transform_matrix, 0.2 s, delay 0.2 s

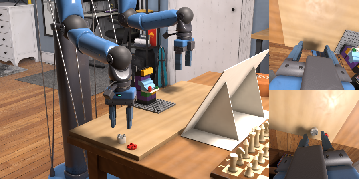R 471 -337 83, 0 1 -100, 89 46 0, 44. L 369 220 150, 0 0 -100, 0 -100 0, 73. Base. Camera 1198 -1174 561, -59 74 -31, 78 62 -1
right matrix: -0.457 0.889 -0.004 0.471 0.889 0.457 0.008 -0.337 0.008 0.000 -1.000 0.083; gripper: 0.044
left matrix: 1.000 0.004 0.004 0.369 0.004 -1.000 0.002 0.220 0.004 -0.001 -1.000 0.150; gripper: 0.073
base: 0.000 0.000 0.000

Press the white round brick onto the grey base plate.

right matrix: -0.511 0.860 0.005 0.473 0.860 0.511 0.005 -0.341 0.002 0.007 -1.000 0.071
left matrix: 1.000 0.004 0.004 0.369 0.004 -1.000 0.001 0.220 0.004 -0.001 -1.000 0.150
